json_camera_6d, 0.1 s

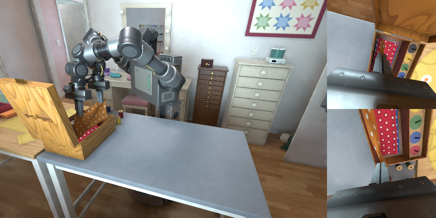R -365 -48 939, -4 92 39, -97 -14 22, 2. L -408 22 788, -8 96 26, -97 -14 22, 2. Base. Camera 590, 3 -91 -42
{"right": {"position": [-0.365, -0.048, 0.939], "rotation": [-0.257, 0.369, -0.893, -0.965, -0.141, 0.220], "gripper": 0.002}, "left": {"position": [-0.408, 0.022, 0.788], "rotation": [-0.250, 0.236, -0.939, -0.965, -0.139, 0.223], "gripper": 0.002}, "base": [0.000, 0.000, 0.000]}

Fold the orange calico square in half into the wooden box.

{"right": {"position": [-0.362, -0.033, 0.944], "rotation": [-0.257, 0.368, -0.894, -0.965, -0.141, 0.220], "gripper": 0.000}, "left": {"position": [-0.406, 0.036, 0.793], "rotation": [-0.251, 0.235, -0.939, -0.965, -0.140, 0.223], "gripper": 0.000}, "base": [0.000, 0.000, 0.000]}
